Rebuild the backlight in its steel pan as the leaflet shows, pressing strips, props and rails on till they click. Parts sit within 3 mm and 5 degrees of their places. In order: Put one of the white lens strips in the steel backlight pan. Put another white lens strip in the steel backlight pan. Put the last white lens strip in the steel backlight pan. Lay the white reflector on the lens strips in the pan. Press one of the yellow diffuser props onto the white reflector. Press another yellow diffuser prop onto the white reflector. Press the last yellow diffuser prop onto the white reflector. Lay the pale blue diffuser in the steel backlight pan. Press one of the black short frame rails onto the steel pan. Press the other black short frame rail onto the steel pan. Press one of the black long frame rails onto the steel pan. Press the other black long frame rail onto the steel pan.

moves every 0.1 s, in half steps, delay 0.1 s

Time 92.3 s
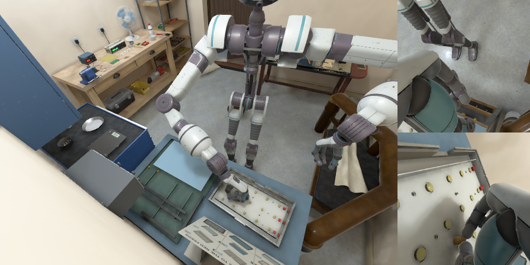C548 R525742341489587452595495468001t524542634i527572636m509555580e437663457 L633695365507589454528454416025t522464653i530419654m506419655e719608426

R500502500m500500507
Ri499502500m500500507
Rm500499506
Rm500499505
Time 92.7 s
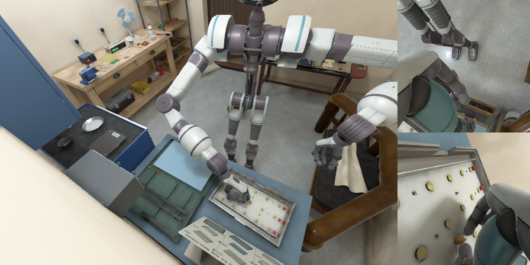C548 R525742341489587452595495468006t524539633i526577635m509555590e437663457 L632695365507589454528454416025t522464653i530419654m506419655e719608426

R500502500
R500492500
R499474502
R480456508496504498500
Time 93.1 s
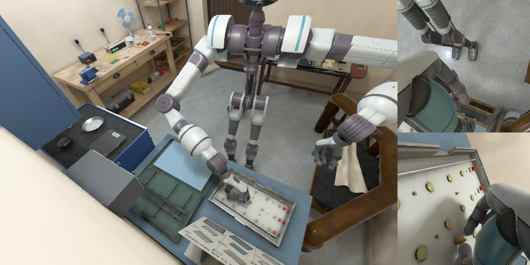C548 R525740341489587452595495468006t524539633i526577635m509554593e437663457 L633696365507589454528454416025t522464653i530419654m506419655e719608426

R448452523493512492500
R417462539488520487500
R398470547486526484500
R391478552487528482500
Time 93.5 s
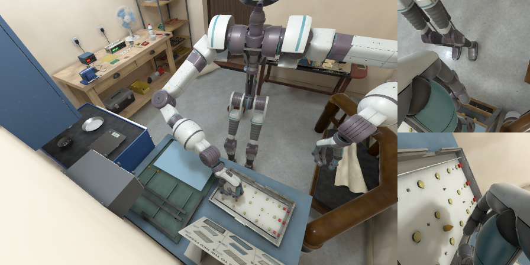C548 R512731347489585448590486458006t524539633i526577635m509554593e427664473 L633696365507589454528454416025t522464653i530419654m506419655e719608426

R388482553490532484500
R391484552492534485500
R391488552494534486500
R390490554496534487500
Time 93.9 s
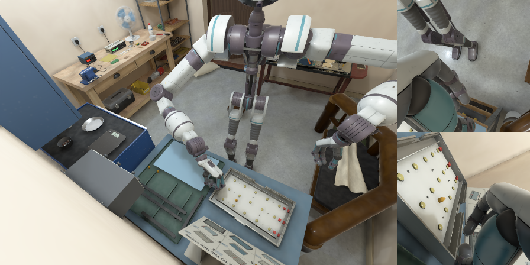C548 R490728357487583446576474441006t524539633i526577635m509554593e420669498 L633696365507589454528454416025t522464653i530419654m506419655e719608426

R390492554498536490500
R391496555500538491500
R391498552502538492500
R391500552505540494500
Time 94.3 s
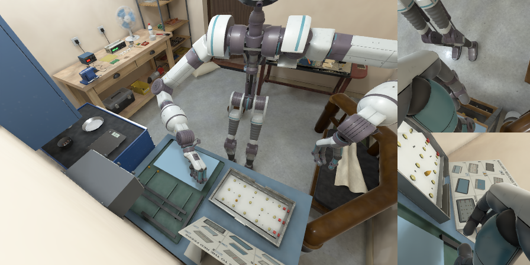C548 R467726368480585450557469424006t524539633i526577635m509554593e418672518 L632695365507589454528454416025t522464653i530419654m506419655e719608426

R391500550507540495500
R391504552509542496500e500500565
R391506552508542497500
R391508550509542500500
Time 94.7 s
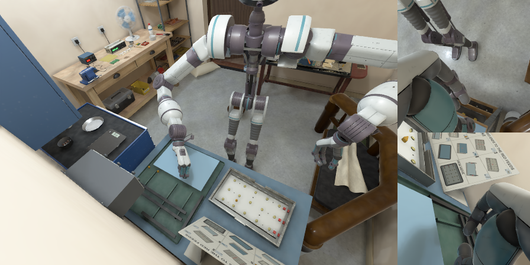C548 R446726379472588462533472410006t524539633i526577635m509554593e418672531 L633695365507589454528454416025t522464653i530419654m506419655e719608426

R392510548511540501500
R391510548513540502500
R389514547513542505500
R389516547515542505500e499496515
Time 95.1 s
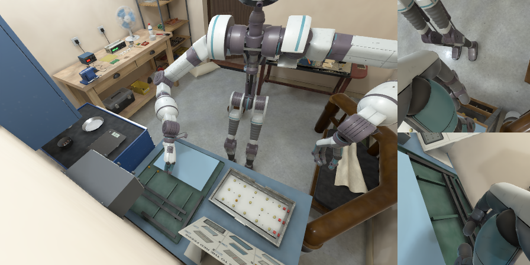C548 R424728389463590478507479403006t524539633i526577635m509554593e418671539 L633695365507589454528454416025t522464653i530419654m506419655e719608426

R390518545514542507500e498496508
R389516542514542507500
R389520542515540510500
R400526539513536509500
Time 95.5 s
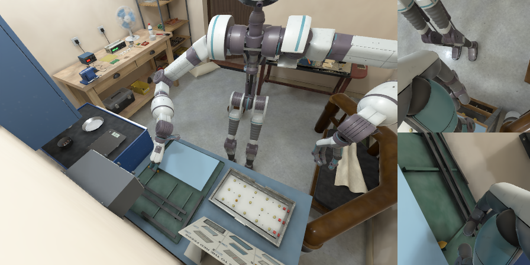C548 R402732399456590497481488403006t524539633i526577635m509554593e418670540 L633695365507589454528454416025t522464653i530419654m506419655e719608426

R419536531512530508500
R450536519508520506500
R478522509
hold
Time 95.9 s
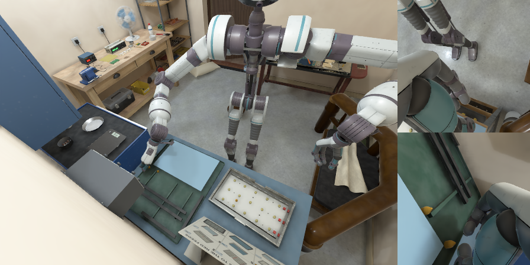C548 R390738404454588509467492406006t524539633i526577635m509554593e419673538 L632696365507589454528454416025t522464653i530419654m506419655e719608426

R500500500
hold
R500504500
R500516500
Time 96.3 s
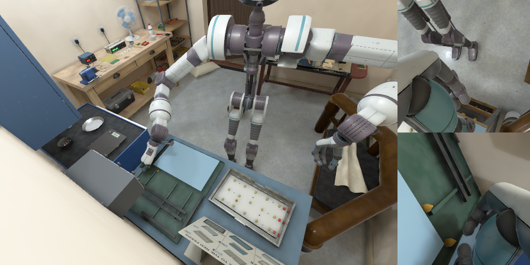C548 R390738404453588509467492406006t524539633i526577635m509554593e420673538 L633695365507589454528454416025t522464653i530419654m506419655e719608426

R500528500499502502500
R500530500
R500524500
R500514500
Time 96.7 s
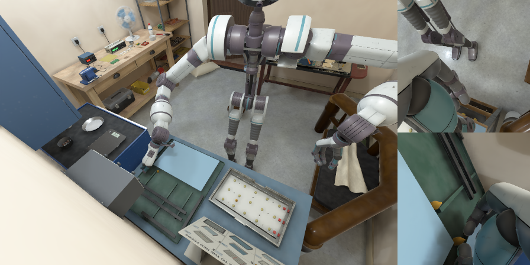C548 R390743404453588509466492406006t524539633i526577635m509554593e422676537 L632696365507589454528454416025t522464653i530419654m506419655e719608426

hold
hold
Rt500502500i500498500
Rt500505500i501495500
Ri501495500
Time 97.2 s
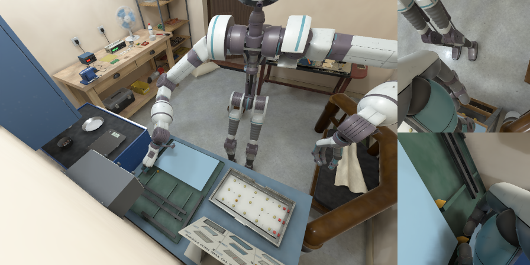C548 R390744404452587509466491406004t524540633i526576636m509554593e422676537 L633695365507589454528454416025t522464653i530419654m506419655e719608426

Rt500504500i501495500
Rt500503500i500495500
Rt500503500i500495500
Rt500500499i500499499
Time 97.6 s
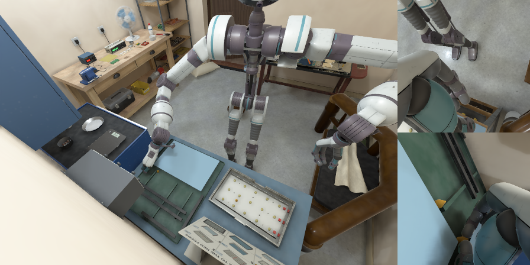C548 R390744404452588509466491406000t524545633i527570636m509554593e422676537 L633695365507589454528454416025t522464653i530419654m506419655e719608426

Rt501502498i501497497m500500497
R498500499m500499496
R500492500t500504499i500496499m500500496
R500484500m500500496
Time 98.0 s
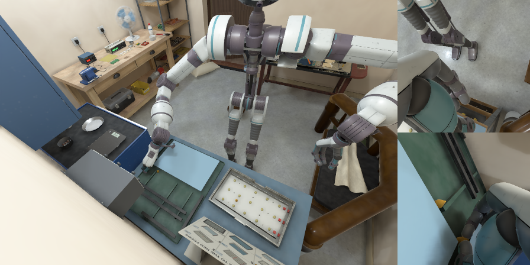C548 R390744404452588509466492406000t525544633i527570635m509554590e422676537 L632696365507589454528454416025t522464653i530419654m506419655e719608426

R500474500i501496499m500500496
R500470500t500504498m500500496
R500478500
R500492500m500500497
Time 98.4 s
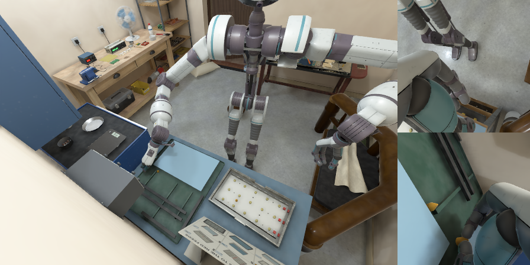C548 R390738404452587509466491406000t524544634i527569636m509554585e420674538 L633695365507589454528454416025t522464653i530419654m506419655e719608426

hold
Rm500501498
hold
R520494492496494495500e495492504
R555484476487484491500e495490513
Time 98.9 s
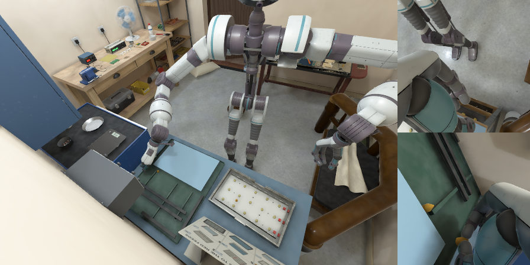C548 R390738404453588509467491406000t524544634i528569636m509555582e420673538 L632695365507589454528454416025t522464653i530419654m506419655e719608426

R583476464479476485500
R598478458477472484500
R600480457476472486500
R604482454476472486500
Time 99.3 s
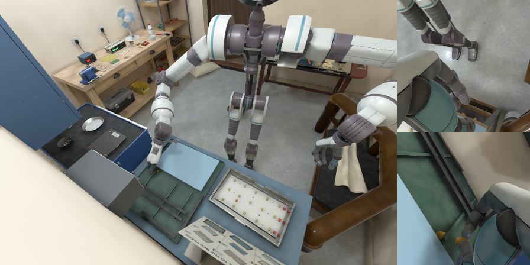C548 R407734396461591490481481404000t524544634i528569636m509555581e421674541 L633695365507589454528454416025t522464653i530419654m506419655e719608426

R602486453478472486500
R602488453479474489500
R605490452480476490500e519526485
R605490452481476493500
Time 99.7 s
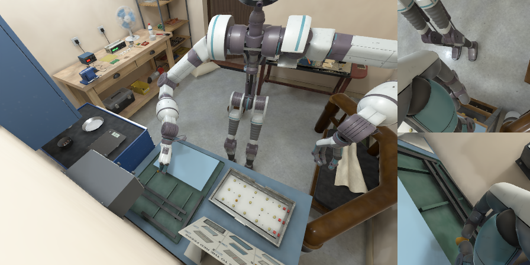C548 R428731386471591470496468405000t524544634i528569636m509555581e424679539 L632695365507589454528454416025t522464653i530419654m506419655e719608426

R603490451483478494500
R605494452487478495500
R604492450487480498500
R603490447488482501500
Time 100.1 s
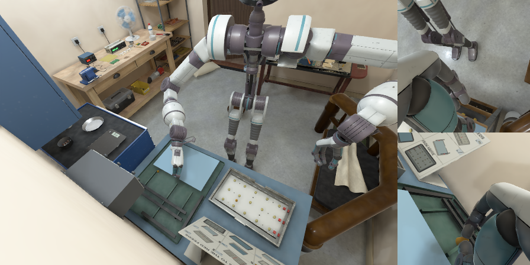C548 R449729375480588457509458410000t524544634i528569636m509555581e430686532 L632696365507589454528454416025t522464653i530419654m506419655e719608426

R604494450490484502500
R605494448492484503500
R605494448494486504500e533532439
R607496449495486504500e536530433
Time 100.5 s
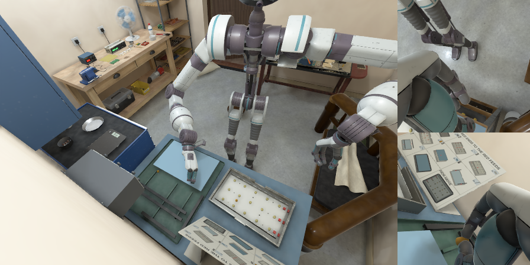C548 R470727364483585450520453414000t524544634i528569636m509555581e437693521 L633695365507589454528454416025t522464653i530419654m506419655e719608426

R605498448499488506500e541528429
R606496446501488507500
R606496446502490510500
R608500447505492512500
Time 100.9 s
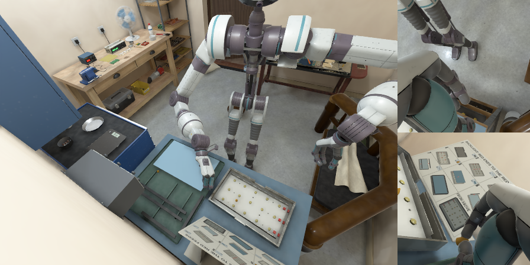C548 R491726353483584448529453416000t524544634i528569636m509555581e446699506 L632695365507589454528454416025t522464653i530419654m506419655e719608426

R608500447507492513500
R609498445509492513500e556508403
R607502444512494515500e561502398
R607502444514496516500e570498394
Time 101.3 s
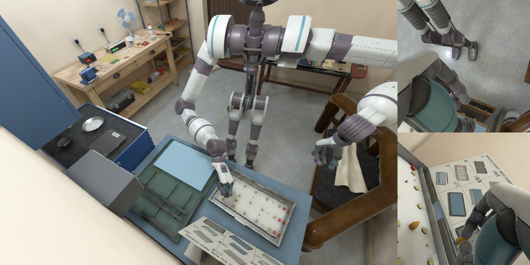C548 R512727342478585451537461416000t524544633i528569636m509555581e458702487 L633695365507589454528454416025t522464653i530419654m506419655e719608426

R608502443516498517500e578494391
R608502443518498518500
R608504443522498518500
R608506443524500519500
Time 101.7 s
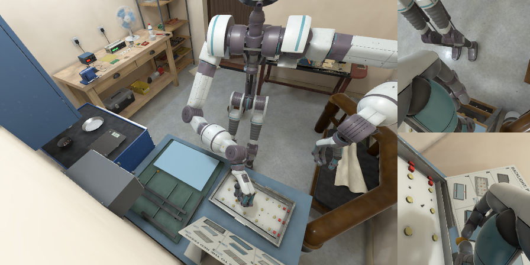C548 R533728331469587461542476413000t524544633i528569636m509555581e475699465 L632696365507589454528454416025t522464653i530419654m506419655e719608426

R592516451522500518500
R566534466516500513500
R533540483508500506500
hold
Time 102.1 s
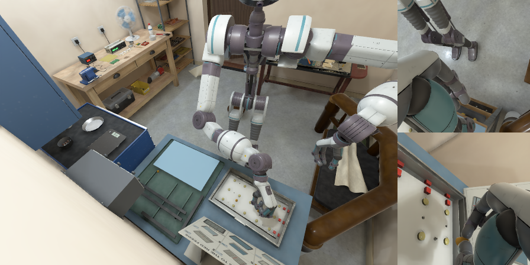C548 R549733323459587473544493410000t524544633i528569636m509555581e491695451 L633696365507589455528454416025t522464653i530419654m506419655e719608426

hold
hold
R502502501
hold
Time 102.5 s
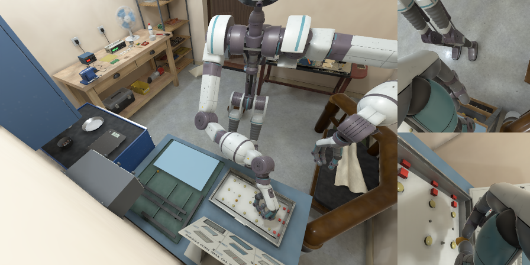C548 R549734323459587473544493410000t524544633i528569636m509555581e491696451 L632695365507589454528454416025t522464653i530419654m506419655e719608426

hold
hold
R500500500
hold
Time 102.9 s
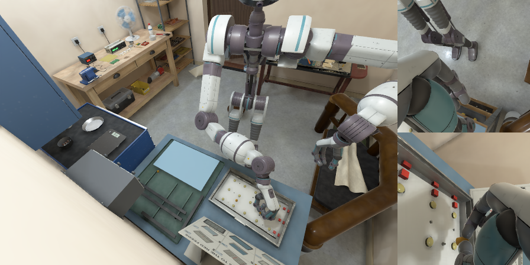C548 R550734322459587473544493410000t524544633i528569636m509555581e491696451 L633696365507589454528454416025t522464653i530419654m506419655e719608426

hold
hold
R500518500
R500532500
R499538502502500501500
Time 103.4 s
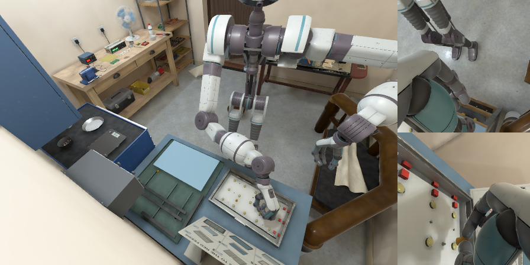C548 R550736322459587473544493410000t524544633i528569636m509555581e492696452 L633695365507589454528454416025t522464653i530419654m506419655e719608426

R500528500e502500501
R500520500e500498500
R500516500
hold
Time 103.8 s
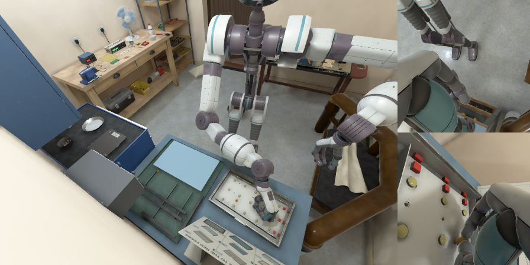C548 R550742322459587474544494410000t524544633i528569636m509555581e493696452 L633695365507589454528454416025t522464653i530419654m506419655e719608426

hold
hold
R500508500t502506497i501494497
R500516500t502509496i501492495m500500499
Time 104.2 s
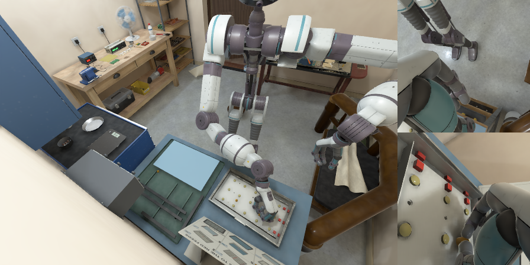C548 R550742323459587474544494410000t524544633i528569636m509555581e493696452 L632695365507589454528454416025t522464653i530419654m506419655e719608426

R500522500i501491495m500501498
R500526500
hold
Rm500500499
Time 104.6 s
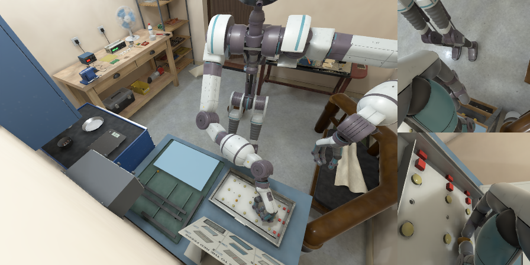C548 R550744323459587473544493411000t523544633i527569635m509556580e493697453 L632695365507589454528454416025t522464653i530419654m506419655e719608426

R500512500
R500504500
R501496498
R501490498
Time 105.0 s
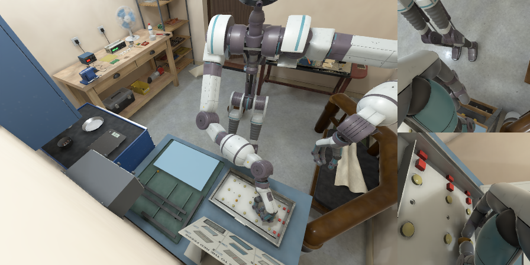C548 R550744323459588474544494410000t522544633i527570635m509556579e493697453 L632696365507589455528454415025t522464653i530419654m506419655e719608426

R500490500
hold
R502492501
hold
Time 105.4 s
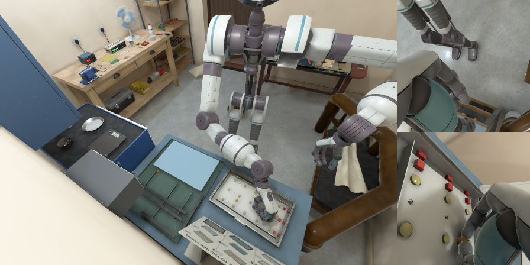C548 R550743322459587474544494410000t524544634i527569636m509556579e493697452 L633695365507589454528454416025t522464653i530419654m506419655e719608426

Rt501511495i502490495
R502496501t500506497i501495497
R502498501t499500500i500501500
Rt500499500
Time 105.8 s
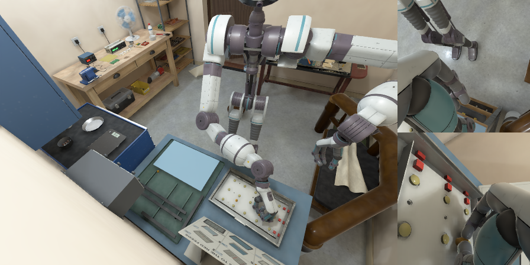C548 R550742322459587474544494410000t524544634i527569636m509556579e493697452 L632695365507589454528454416025t522464653i530419654m506419655e719608426

R502502501i500502500
R500498500t500499499
R500482500t500498499i500502500
R486464506496506498500t500495500i499506500m500499503
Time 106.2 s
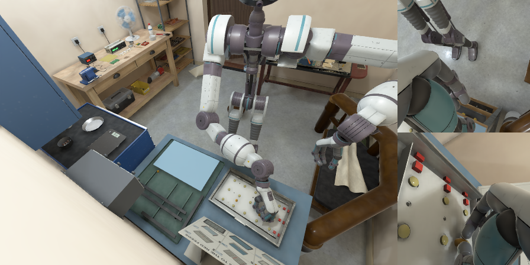C548 R550741322459587474544494410000t524542634i527570636m509556579e493696452 L633695365507589454528454416025t522464653i530419654m506419655e719608426

R467460517489514495500t500496500i499506500m500499508
R448470527482522491500t500499499i499504499m500498509e467528548
R436478533478528486500t500501499m500500508e467534560
R429488534478530486500m500500506
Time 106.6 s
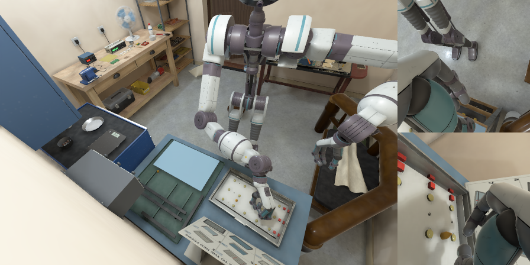C548 R543734326460587470534484407006t524539633i526576635m509554588e487701460 L633696365507589454528454416025t522464653i530419654m506419655e719608426

R429492534477530484500
R431492534477530484500
R430494536478532482500
R430492536480530481500e492530568
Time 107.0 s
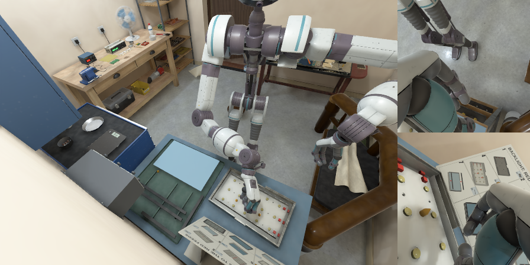C548 R529731332464586465512467406005t524540633i526577635m509554592e484708475 L633696365507589454528454416025t522464653i530419654m506419655e719608426

R430494536481530479500m500500501e491526567
R428494535481530479500
R428494535482530478500
R429494538482528478500
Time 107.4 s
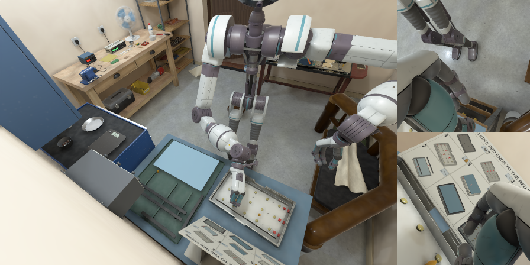C548 R515730339469587461487455412005t524540633i526577635m509554593e483713488 L632695365507589454528454416025t522464653i530419654m506419655e719608426

R429494538483528476500e502518562
R426496539486530475500e502516557
R427496537486530475500e505514552
R429498538489528474500
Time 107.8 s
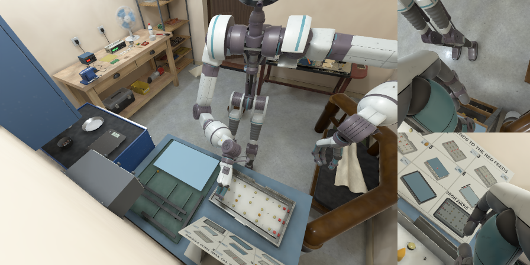C548 R501728347477587456462451422005t524540633i526577635m509554593e483716500 L633695365507589454528454416025t522464653i530419654m506419655e719608426

R427496537489528474500
R426496539489530474500
R427500542491530473500e515510541
R428500540493530474500e513508536
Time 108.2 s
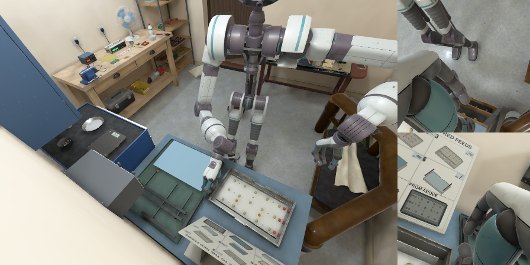C548 R487728355485587453439454435005t524540633i526577635m509554593e486718509 L632695365507589454528454416025t522464653i530419654m506419655e719608426

R425498538493530474500e512506529
R426502539495530475500e519508525
R426500539497532476500e520506519
R428500540499532475500e504502513
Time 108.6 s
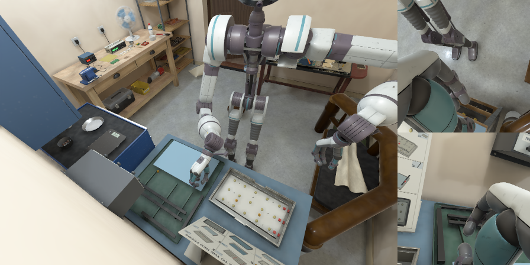C548 R473728363491587451420465452005t524540633i526577635m509554593e488720515 L632696365507589454528454416025t522464653i530419654m506419655e719608426

R428500540499534475500e487496509
R427504542500534478500e481496506
R426504539502534479500e495500497
R427504537504534479500e507502490
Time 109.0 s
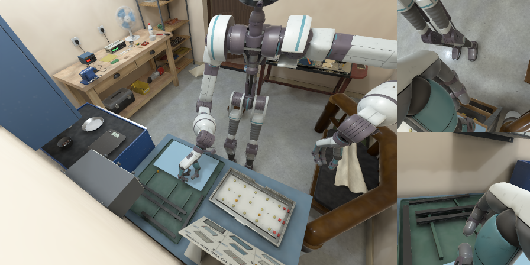C548 R458728371495587451406479472005t524540633i526577635m509554593e486719516 L632695365507589454528454416025t522464653i530419654m506419655e719608426

R428504535505536480500e505500485
R430502536506538483500e490494479
R430506536508538484500e475490478
R428510535511538488500e480492474
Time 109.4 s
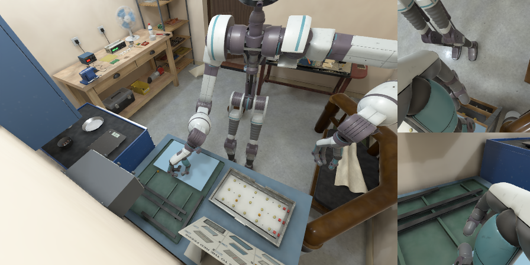C548 R444729379496589455400493496005t524540633i526577635m509554593e485719514 L633695365507589454528454416025t522464653i530419654m506419655e719608426

R429506534513538488500e491494464
R431506534514538489500e498496459
R432508533513538491500e499494454
R433510531516538495500e495492453
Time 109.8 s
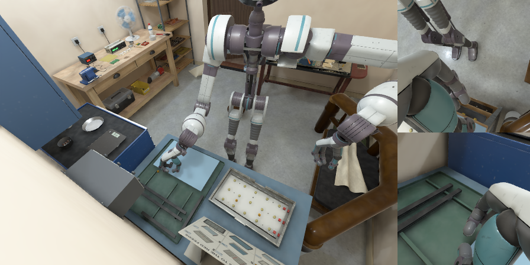C548 R430730387493592462402502521005t524540633i526577635m509554593e484718507 L632696365507589454528454416025t522464653i530419654m506419655e719608426

R434510529517538497500e490488450
R434510529519538498500
R435512527521538499500
R446518522523536498500
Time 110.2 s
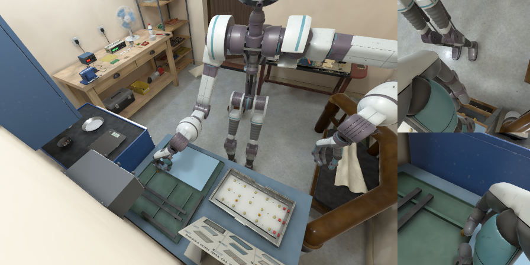C548 R417733394488596475411501546005t524540633i526577635m509554593e482715498 L632695365507589454528454416025t522464653i530419654m506419655e719608426

R464526513525532495500
R482526504522524493500
hold
hold
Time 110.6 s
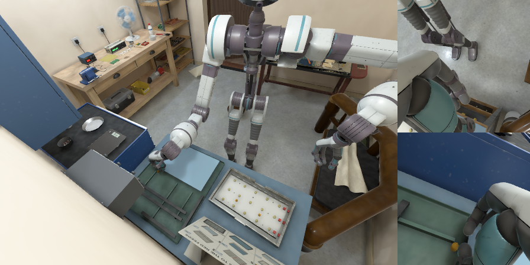C548 R410738397489599491422497563005t524540633i526577635m509554593e480712488 L632696365507589454528454416025t522464653i530419654m506419655e719608426

hold
hold
R500500500
hold
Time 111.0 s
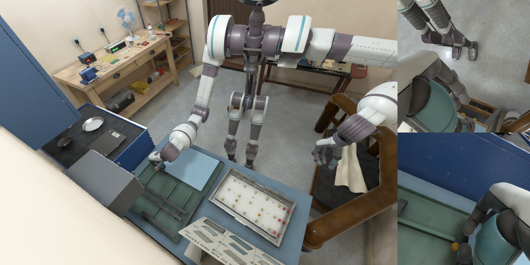C548 R410738397489599492422496563005t524540633i526577635m509554593e480712488 L633695365507589454528454416025t522464653i530419654m506419655e719608426

R498502499
R497502501
R497500501
hold
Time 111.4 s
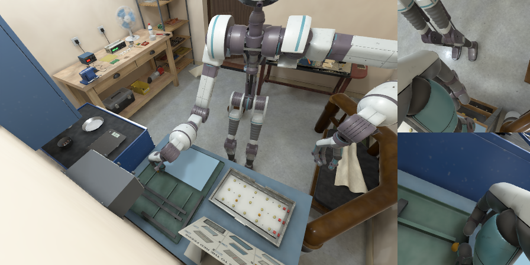C548 R410738397489599492422496563005t524540633i526577635m509554593e480712488 L633695365507589454528454416025t522464653i530419654m506419655e719608426

hold
hold
R497516496510508494500
R494530495517514488500
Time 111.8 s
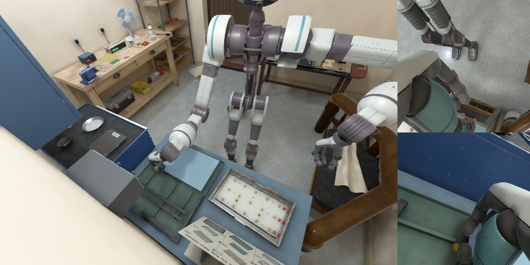C548 R410739397490599494423496564005t524540633i526577635m509554593e480711487 L633695365507589454528454416025t522464653i530419654m506419655e719608426

R495534493515512488500
R497530496507506495500
R500518500503502499500
hold
